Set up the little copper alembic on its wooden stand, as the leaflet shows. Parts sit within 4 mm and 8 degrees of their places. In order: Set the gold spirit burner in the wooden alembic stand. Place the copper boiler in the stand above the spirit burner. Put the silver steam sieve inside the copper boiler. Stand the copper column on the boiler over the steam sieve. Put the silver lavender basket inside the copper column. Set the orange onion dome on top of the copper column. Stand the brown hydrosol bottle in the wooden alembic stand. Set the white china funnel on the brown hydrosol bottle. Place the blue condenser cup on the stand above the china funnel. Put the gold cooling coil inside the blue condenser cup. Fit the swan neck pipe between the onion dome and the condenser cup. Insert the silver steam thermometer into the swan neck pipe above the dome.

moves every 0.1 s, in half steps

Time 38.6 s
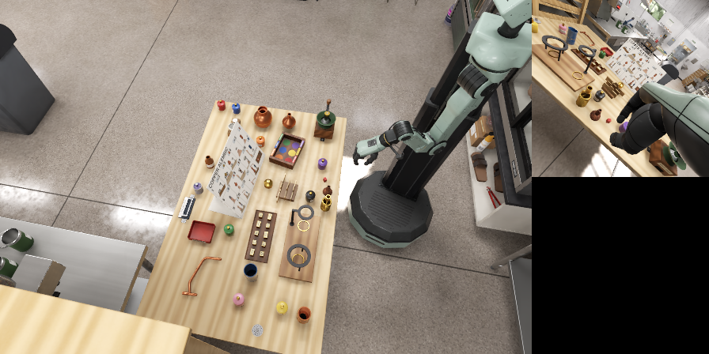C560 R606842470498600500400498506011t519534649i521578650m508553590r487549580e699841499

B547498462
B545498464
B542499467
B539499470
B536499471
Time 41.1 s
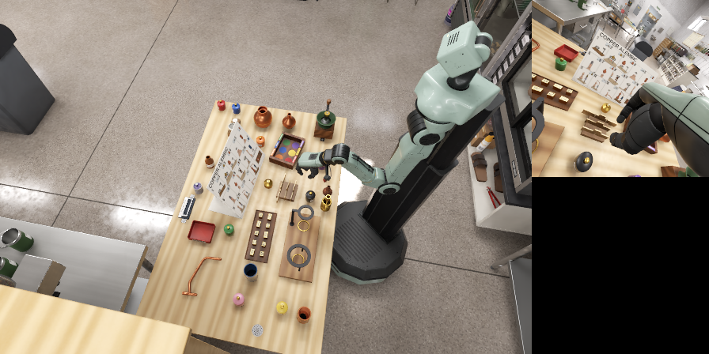C560 R537841456498600501411498546011t519534649i521578650m508553590r487549580e634841444

B560498468
B558499470
B554499473
B549499473
B544499476
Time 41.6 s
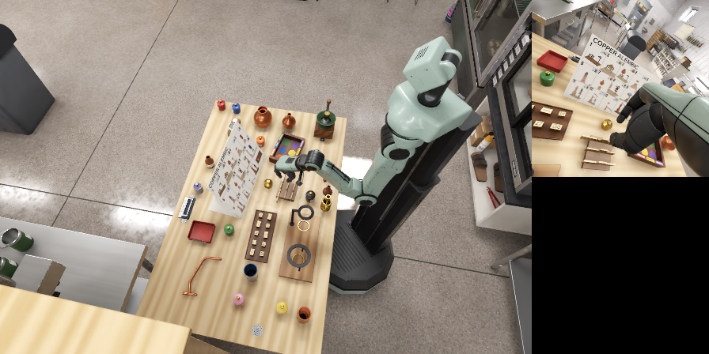C560 R512842452498600501417498556011t519534649i521578650m508553590r487549580e607841430

B537499480
B529499485
B520500490
B511500495
hold
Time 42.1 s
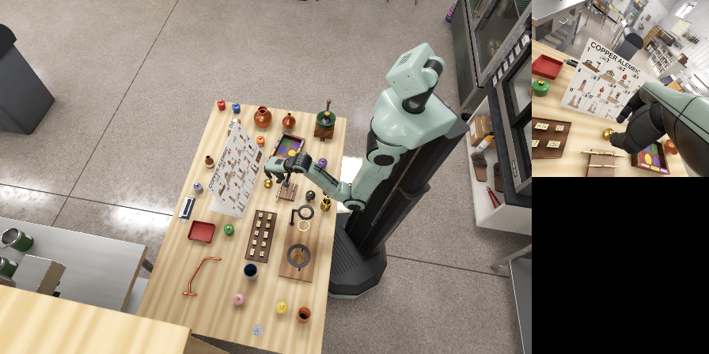C560 R502842451499600501419498559011t519534649i521578650m508553590r487549580e594841425

hold
hold
hold
hold
hold
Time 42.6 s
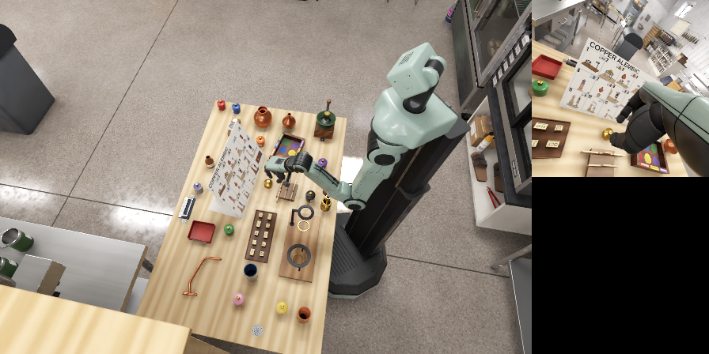C560 R502841452498600501419498559011t519534649i521578650m508553590r487549580e594841425

hold
hold
R496510512501496502500
R490520524503492505500
R487526534508484511500
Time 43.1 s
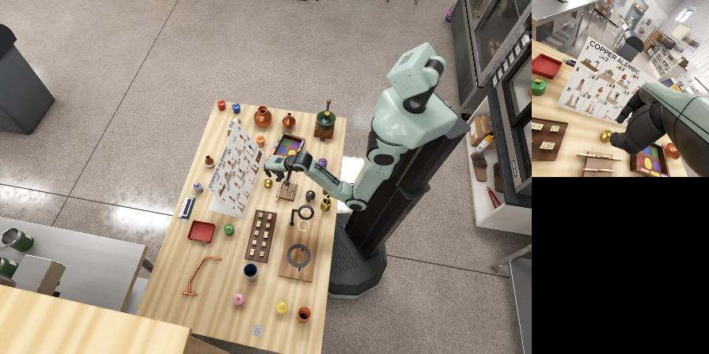C560 R501844456496600503417495555011t519534649i521578650m508553590r487549580e596841424

R489530537513476515500
R491534539514474520500
R487538541513472518500
R484544543512468514500
R482552547510466510500
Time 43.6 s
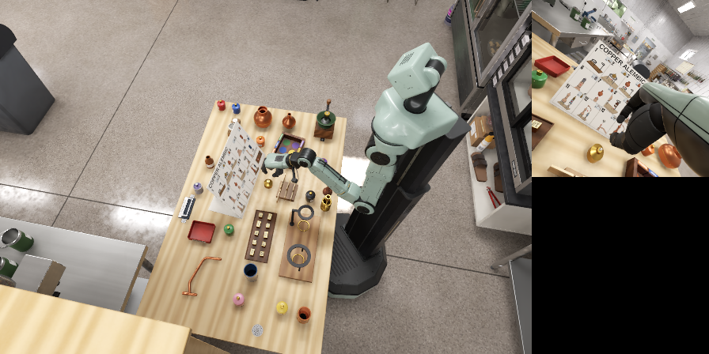C560 R496855467480598510407478529011t519534649i521578650m508553590r487549580e606841420

R481558550505466504500
R481558550502468496500
R484556546497468490500
R487552541496470483500
R491544539493474480500
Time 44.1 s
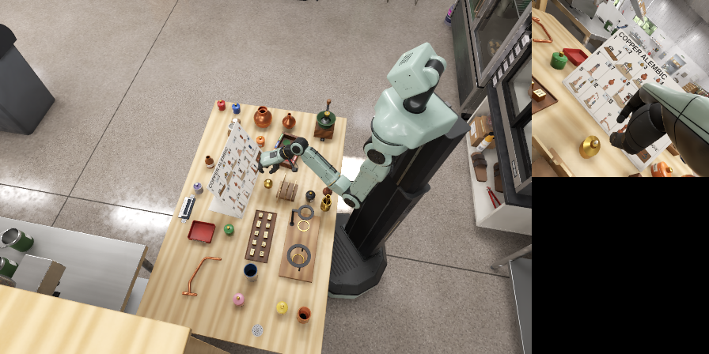C560 R492870480487599504401487500011t519534649i521578650m508553590r487549580e595841427

R491538536494476482500
R495538523497480485500
R498538511498486487500
R498528501
R499516496499498498500
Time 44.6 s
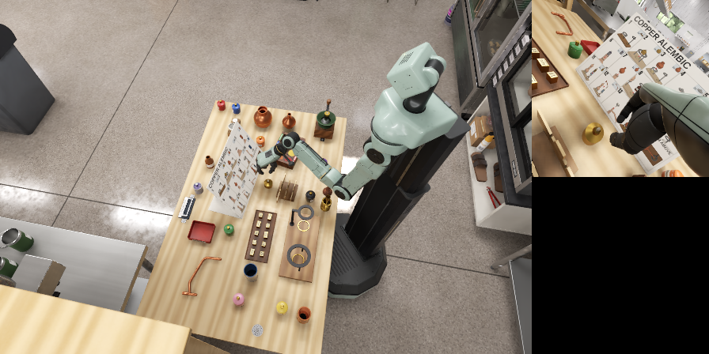C560 R492880484498600500401497486011t519534649i521578650m508553590r487549580e585840437

R500508497
hold
R500500500
hold
hold
R501508492
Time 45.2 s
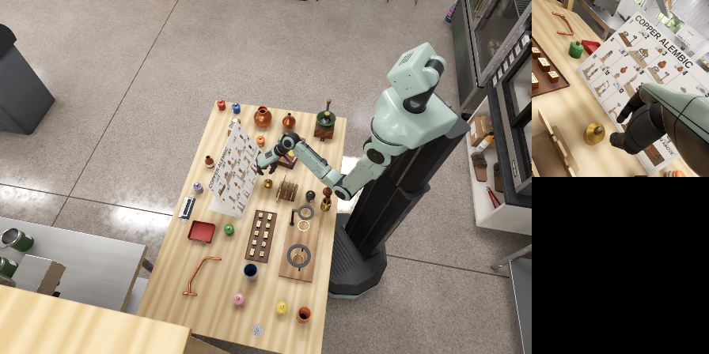C560 R492881483497600499401497486011t519534649i521578650m508553590r487549580e585840436

R504518482502500499500
R505528477
R505536477
R506540481
R504538488
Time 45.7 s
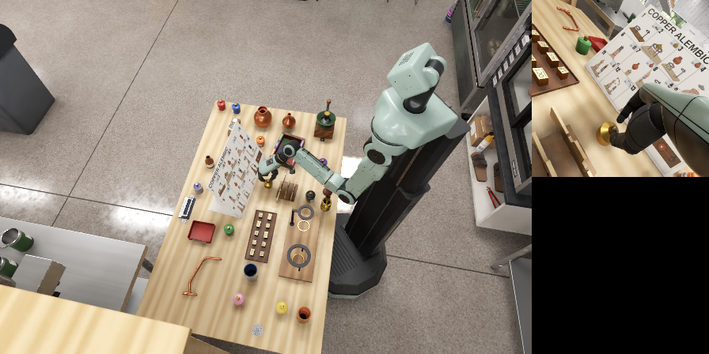C560 R493890478498600500401498486011t519534649i521578650m508553590r487549580e589841432

R501526494
R500514497
hold
hold
R503504500
hold
